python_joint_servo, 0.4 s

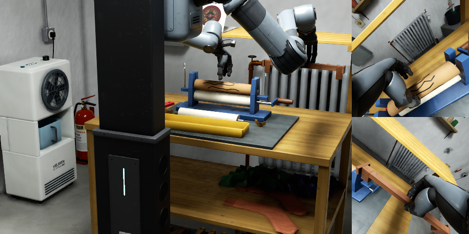R joints 7 41 -4 107 32 -71 19, 579 -380 267, 0 1 -100, 100 -4 0, 9, tips 17 34 123, 25 60 124, 6 59 124, -14 59 121. L joints 58 21 -79 75 25 -63 81, 638 -43 182, 0 0 -100, -100 2 0, 60, tips 16 -8 123, 27 -85 125, 6 -85 124, -16 -85 121. Torso joints 842. Base. Camera -1504 -742 673, 88 38 -29, 39 -92 0
right.servo_j([0.123, 0.724, -0.068, 1.865, 0.566, -1.240, 0.334])
right.gripper.move(0.009)
right.move_thumb(0.017, 0.034, 0.123)
right.move_index(0.025, 0.060, 0.124)
right.move_middle(0.006, 0.059, 0.124)
right.move_ring(-0.014, 0.059, 0.121)
left.servo_j([1.010, 0.368, -1.378, 1.315, 0.433, -1.095, 1.415])
left.gripper.move(0.060)
left.move_thumb(0.016, -0.008, 0.123)
left.move_index(0.027, -0.085, 0.125)
left.move_middle(0.006, -0.085, 0.124)
left.move_ring(-0.016, -0.085, 0.121)
torso.move(0.842)
base.move(0.000, 0.000, 0.000)

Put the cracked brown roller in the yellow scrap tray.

right.servo_j([0.119, 0.725, -0.066, 1.870, 0.567, -1.241, 0.334])
right.gripper.move(0.000)
right.move_thumb(0.021, 0.061, 0.112)
right.move_index(0.024, 0.045, 0.118)
right.move_middle(0.006, 0.049, 0.120)
right.move_ring(-0.014, 0.056, 0.120)
left.servo_j([0.994, 0.349, -1.390, 1.277, 0.415, -1.063, 1.416])
left.move_ring(-0.016, -0.086, 0.121)
